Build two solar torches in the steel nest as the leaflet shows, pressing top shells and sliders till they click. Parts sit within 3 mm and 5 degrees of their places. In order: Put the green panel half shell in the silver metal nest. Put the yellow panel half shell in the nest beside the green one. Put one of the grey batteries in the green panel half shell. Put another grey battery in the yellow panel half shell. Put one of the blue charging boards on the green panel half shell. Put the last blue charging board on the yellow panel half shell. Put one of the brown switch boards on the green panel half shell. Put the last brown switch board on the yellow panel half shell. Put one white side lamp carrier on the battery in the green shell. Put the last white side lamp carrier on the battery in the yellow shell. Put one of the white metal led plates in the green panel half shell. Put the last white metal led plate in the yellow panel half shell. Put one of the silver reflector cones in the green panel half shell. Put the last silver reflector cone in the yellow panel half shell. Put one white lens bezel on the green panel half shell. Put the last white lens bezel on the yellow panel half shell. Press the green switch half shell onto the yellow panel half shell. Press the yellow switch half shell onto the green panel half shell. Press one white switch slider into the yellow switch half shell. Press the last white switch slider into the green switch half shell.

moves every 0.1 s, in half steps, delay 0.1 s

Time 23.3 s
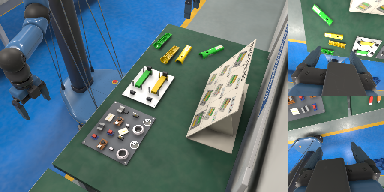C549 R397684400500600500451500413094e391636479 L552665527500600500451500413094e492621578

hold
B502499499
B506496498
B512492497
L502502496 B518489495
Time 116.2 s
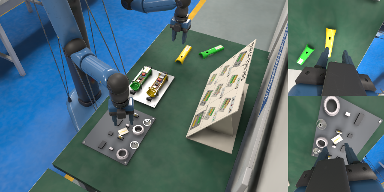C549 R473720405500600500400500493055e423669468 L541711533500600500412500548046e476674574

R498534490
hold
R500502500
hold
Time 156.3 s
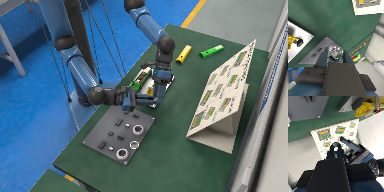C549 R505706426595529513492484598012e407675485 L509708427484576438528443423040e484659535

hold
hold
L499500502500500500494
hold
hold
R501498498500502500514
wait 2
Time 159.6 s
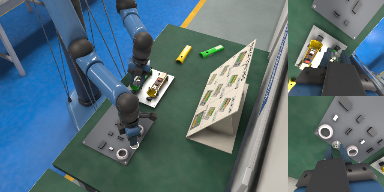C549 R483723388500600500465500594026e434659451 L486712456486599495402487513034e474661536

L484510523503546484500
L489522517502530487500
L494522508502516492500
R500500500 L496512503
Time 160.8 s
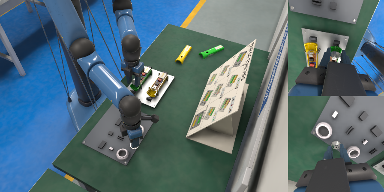C549 R485728388500600500465500594026e436658451 L483719463500600500412500548034e469665541

R499504502 L499512502
L500512500
L500512500
L499512502
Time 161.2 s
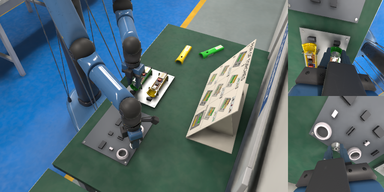C549 R485730389501600500465500594026e436658451 L483722463500600500412500548034e469665542

L499512502
hold
hold
L500500500
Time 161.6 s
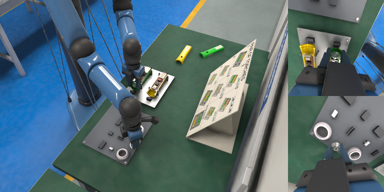C549 R485730389501600500465500594026e436658451 L483724463500600500412500548034e469666542

hold
R500500500500500500483 L500500500500500500514
hold
hold
R500498500
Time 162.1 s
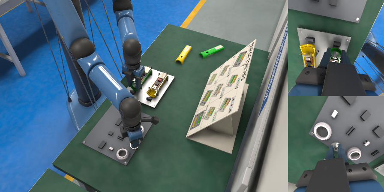C549 R485730389501600500465500594013e436658451 L483724463500600500412500548034e469666542

hold
hold
R500496500500500500495 L500496500
R500476500500502500504 L501472498499494502500
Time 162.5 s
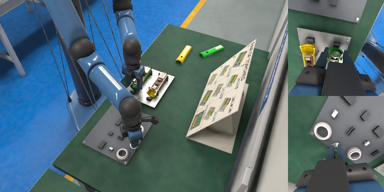C549 R485730389501600500465500594012e436658451 L483724463500600500412500548048e469666542

R502456505502502496500 L505450494497486505500
R512450521506504483500 L512448488498470513500
R520454537511508468500 L520458483497454519500
R525466548516512459500 L524470478497446521500
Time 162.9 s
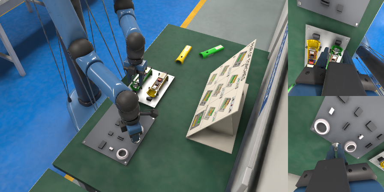C549 R487721392510599502468501595012e433660453 L485715461493600498406494532048e471665541

R530478557519514452500 L525480477496444522500
R532484558518514449500 L523484476496444522500
R530482557519514447500 L525484477496444522500
R530480557519514447500 L525486477496444522500
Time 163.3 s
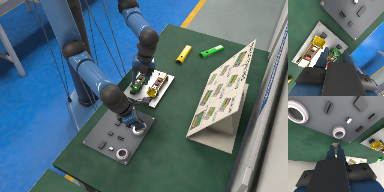C549 R493716404545588512477498597012e424667462 L490710456479597489403478491048e476662538

R531478555518514449500 L526484475496444522500
R529478554518514449500 L527484473497444521500
R527478553518514449500 L528484476497446521500
R526478551517514451500 L528486476496446522500
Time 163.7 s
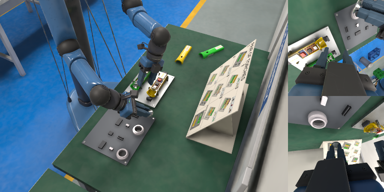C549 R500711416577562516486492599012e414673473 L496707450471592476421462452048e481661537

R524478547517514452500 L528484474494444522500
R517482537512512461500 L528484474494444522500
R511488528509508473500 L528484476496444522500
R505494513504504487500 L530486475497444521500
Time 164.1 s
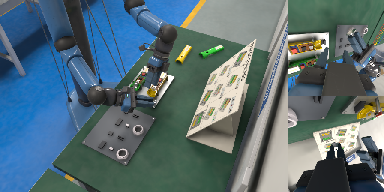C549 R505707426594531512492484598012e407675485 L503703444470585457460448425048e484661539

L532486476497444521500
R500500500 L530486475496444522500
L529486472496444522500
L525494468495448520500
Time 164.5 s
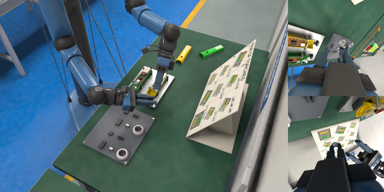C549 R505707426595529512493484598012e407675485 L510700438477579443504443418048e485662541

L516506463497456516500
L502520463497472510500
L490528466498488504500
L484530470
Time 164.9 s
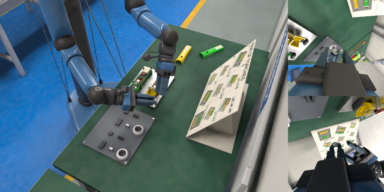C549 R505706426595530512493484598012e407675485 L512703431484576438527443423048e485661539

L485526475500500500500
L491514487
hold
hold
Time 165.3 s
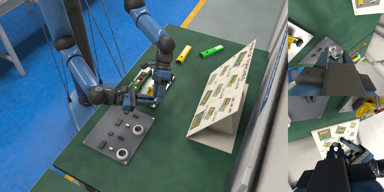C549 R505707426595530512493484598012e407675485 L509708426484576438528443423048e484659535

hold
L500500500
hold
L498500499
L496500498501502498500
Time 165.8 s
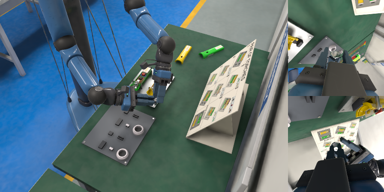C549 R505707426595530512493484598012e407675485 L509708426484576438528443423048e484659535

hold
hold
hold
L500498500500500500482
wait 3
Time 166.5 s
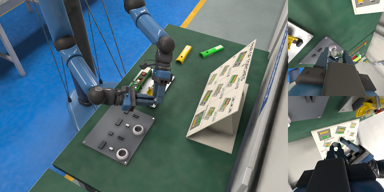C549 R505707426595530512493484598012e407675485 L509708426484577438526443422048e484658535

hold
hold
L500500500498500499494
hold
hold
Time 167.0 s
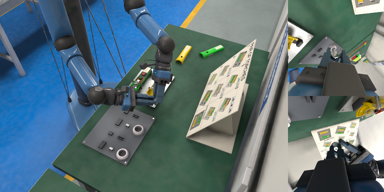C549 R505707426595530512493484598012e407675485 L509708426484577438526442423034e484659535

hold
R500498500502500501539
hold
hold
hold
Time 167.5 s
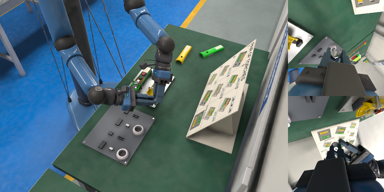C549 R505707426595530512493484598014e407675485 L509708426484577438526442423034e484659535

hold
hold
hold
hold
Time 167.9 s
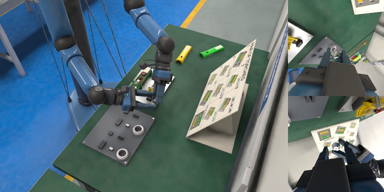C549 R505706426595530512493484598051e407675485 L509708426484576437526442423034e484659535

R487498498500498500500
R467492495498498504500
R459494489493494514500 L498500504501508498500
R467506481485486531500 L495500511502522492500
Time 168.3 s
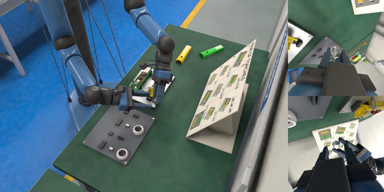C549 R499706425593535513491485599051e406675486 L509708426483577438524442422034e484658535

R477516475481482544500 L492502516503538486500
R483522472479480548500 L491504518505548480500
R487522471478480549500 L490506520506554478500
R486520473478480549500 L489506523504556478500
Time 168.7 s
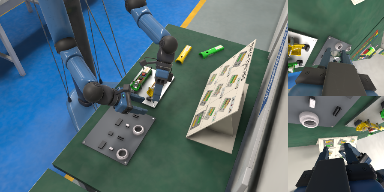C549 R495710419572567518480496598051e412674477 L507709430475581448488444418034e486656533

R485518472478480549500 L489504523504558478500
R483518472478480549500 L490504524504558478500
R481518471479480548500 L491502522504556478500
R482518469479480548500 L490506524506556478500
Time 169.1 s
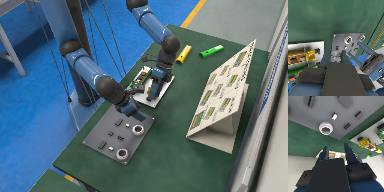C549 R492714413545588514467501594051e418671470 L505710435470587461450450429034e488654530

R482518469479480548500 L493504523504556478500
R484522470479480548500 L495504524504556478500
R485526475483484539500 L495504524504556478500
R490530484488490525500 L494504522504556478500
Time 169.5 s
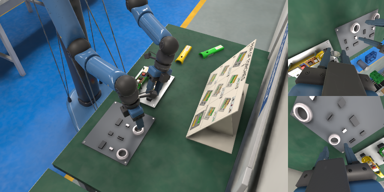C549 R488719406506600503451500587051e430666463 L503711441473594479414466462034e487651526

R494526490491494513500 L494504522504556478500
R497514496 L496502522504556478500
R500502500500500500500 L496502522504556478500
L497504521504556478500
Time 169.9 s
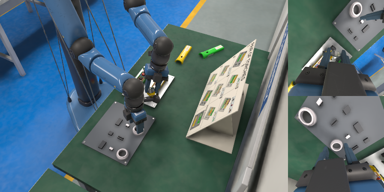C549 R487723405500600500449500586051e432665462 L502712446483598491401483502034e484651525

L497506521506556478500
L497506521506554478500
L498512517504546482500
L499522511502532487500
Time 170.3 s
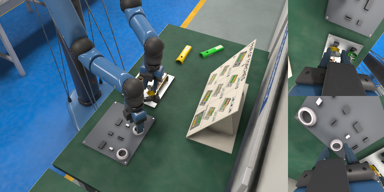C549 R487723405500600500449500586051e432665462 L502713450495600499407496537034e481653526

L499520506501516494500
L498510504499506497500
L500502500
L500500500500500500500
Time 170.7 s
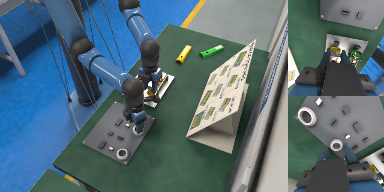C549 R487723405500600500449500586051e432665462 L502717451500600499412500547034e479655527

hold
R504508502 L501502503
R508524506 L505510509500498500500
R510532507 L507514512
R505528503 L508514511
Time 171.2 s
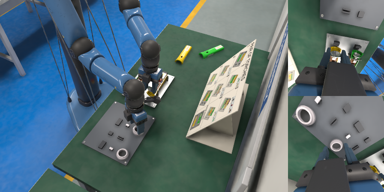C549 R488727406500600500449500586051e432665462 L503718452500600500412500547034e479655529

R502518501 L505514507
L500514504
L499512502
L499510502
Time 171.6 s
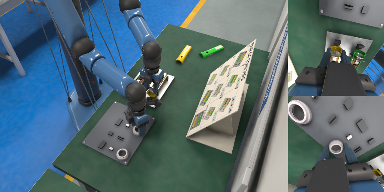C549 R489730406500600500449500586051e432665462 L503721453500600500412500547034e479656529

L500512500
L500512500
L500508500
hold
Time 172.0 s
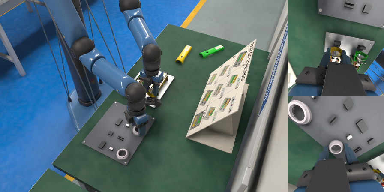C549 R489730406500600500449500586051e432665462 L503724453500600500412500547034e479656529

hold
R500500500500500500482 L500500500500500500527
hold
hold
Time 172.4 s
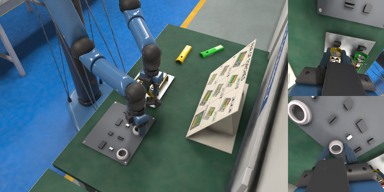C549 R489730406500600500449500586051e433665462 L503724453500600500412500547043e479656529

hold
hold
hold
R499496502 L499494502500498500500
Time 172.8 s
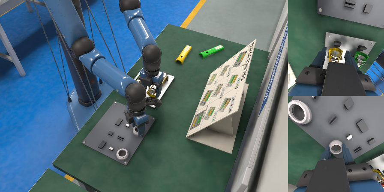C549 R489730406500600500449500586038e433665462 L504724453500600500412500547061e479656529

R499476502501502498494 L500474500499492502500
R503454504503502495500 L502454496499482506500
R511450514509508482500 L504450493497466514500
R517456524515514465500 L505458489497450521500
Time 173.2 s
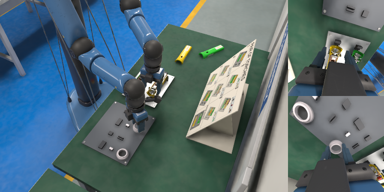C549 R490722407507600503452501588038e431666463 L504716452494600498406495533061e481655529

R521468530519518456500 L507468486496444522500
R524476532523520453500 L508474484496442522500
R527480531524520451500 L507478486495442524500
R525482530522520451500 L509480487495442524500
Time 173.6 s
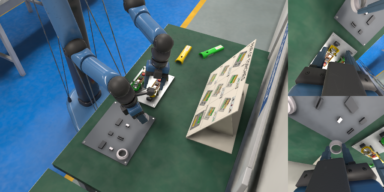C549 R494716413538592513464501593038e424669467 L505711449481598491402481495061e484654528

R525480530521520452500 L509484487496442522500
R524478529521520452500 L510484485496442522500
R522478528522520451500 L510482485496442522500
R522478528522520451500 L510482485496442522500
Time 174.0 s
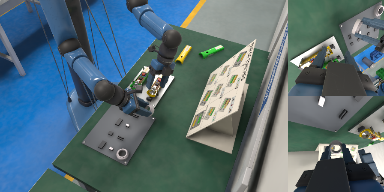C549 R500712419570569518479496598038e415673474 L508707446472593476419464455061e488654531

R521478526521520452500 L512484484495442524500
R517478524519518456500 L512482484495442524500
R514482518515514465500 L512482484496442522500
R510488512511510474500 L514484485496442522500
